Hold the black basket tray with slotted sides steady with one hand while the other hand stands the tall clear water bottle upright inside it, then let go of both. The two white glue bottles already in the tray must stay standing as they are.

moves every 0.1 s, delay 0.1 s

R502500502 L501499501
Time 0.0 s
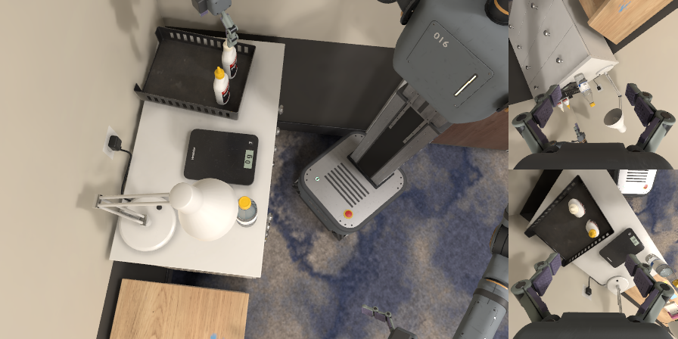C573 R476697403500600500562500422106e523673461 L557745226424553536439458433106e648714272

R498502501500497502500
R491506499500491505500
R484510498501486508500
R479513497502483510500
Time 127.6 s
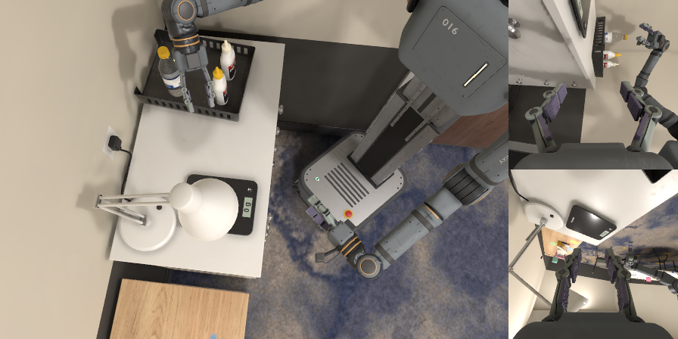C573 R464722362512575435594512531046e525696442 L540766306437514576491401511092e632725310

R520514440495521495500
R521514442495522495518
R521513445494522495500
R520513449494522496518
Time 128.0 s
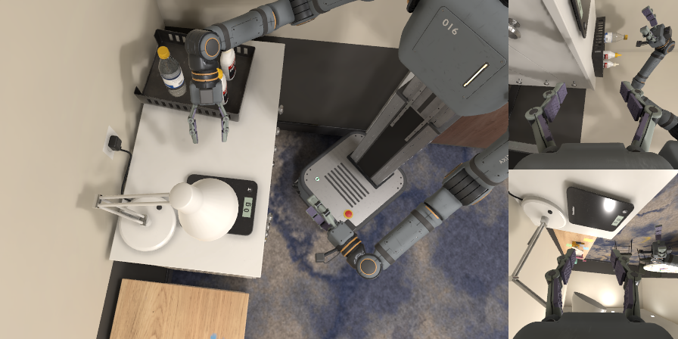C573 R471727341499571429600507505067e531708431 L539766306437514576491401511092e632725310

R519511455494520496500
R517509462494518496518
R515506471495514497500
R512504479497511497500
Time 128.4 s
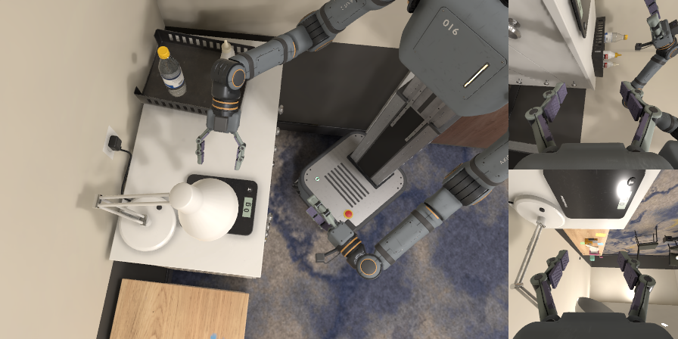C573 R477732325485566427598501481090e543719418 L540766305437514576491401511092e632725310

R508502488
R504500495499503499500 L501499501
hold
hold
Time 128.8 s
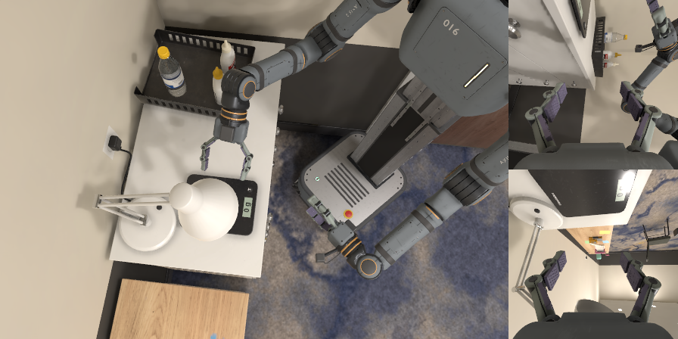C573 R479733320481565427596498473092e548722412 L540766305437514576491401511092e632725310

hold
R501501501 L501501501
R501506500e499507498 L501506500e498507499
R501515500e499516498 L501515500e498516499
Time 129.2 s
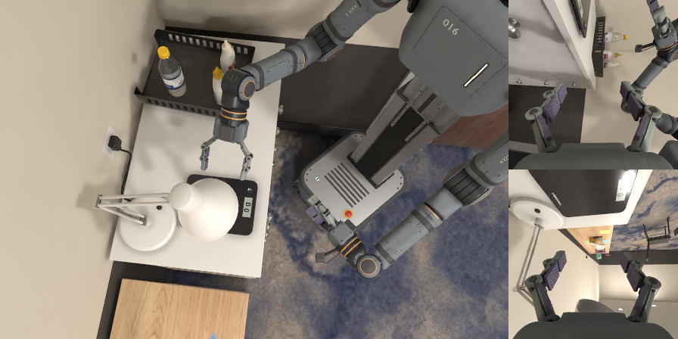C573 R479733321481565426596498473092e549722412 L540767306437514576491401511092e632725310

R501524500e500524498 L501524500e498523498
R501530501e501526499 L501530500e496524497
R501530501e501526499 L501529500e496524497
R501526501e500525499 L501526501e498524498
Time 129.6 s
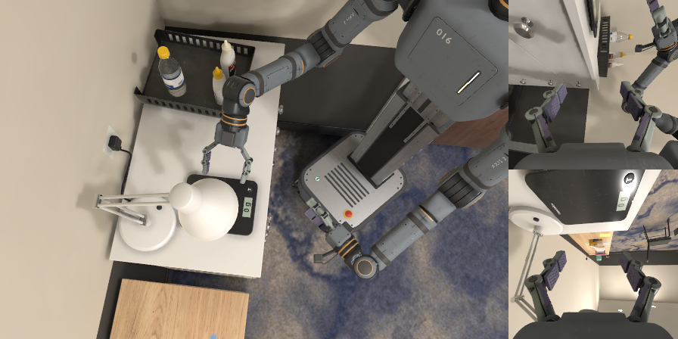C573 R479742321481565427596498473092e549729412 L540776305437514576491401511092e632732310

R501523500e499525498 L501524501e498524499
R501523501e499525498 L501523501e499524499
R501523500e499525498 L501523500e499525499
R501522500e499525498 L501522500e500525499
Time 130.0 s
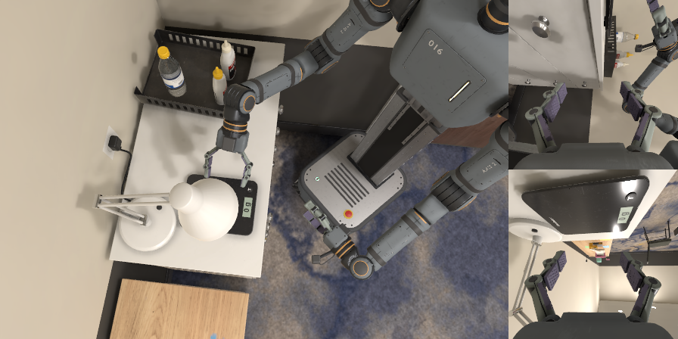C573 R479751321481565426596498473092e549738413 L540785306437514576492401511092e632741310

R501518500e498524498 L501519500e501526501
R501511501e498517498 L501511501e501519501
hold
hold
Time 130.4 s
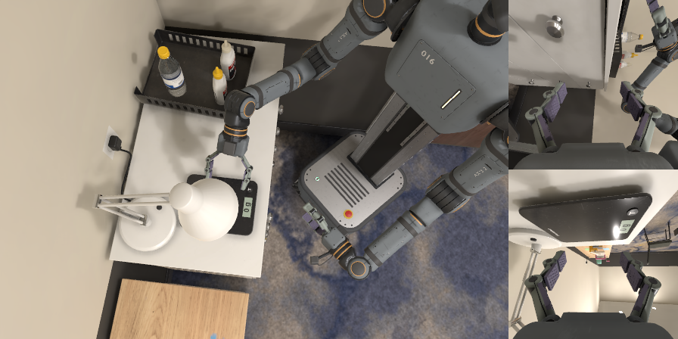C573 R479758320481565427596498473092e549746412 L540791305437514576491401511092e632750310

hold
hold
hold
R497501487501499500500
R493503473503498500500
